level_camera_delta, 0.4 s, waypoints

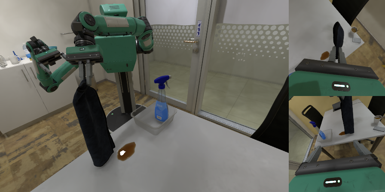R -461 219 719, 76 43 -49, -60 16 -78, 110. L -207 189 426, 4 77 -63, -100 1 -5, 8. Camera 1322, -3 51 86, 100 6 0

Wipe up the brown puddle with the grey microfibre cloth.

R501500500500500500500 L500500500500499500499
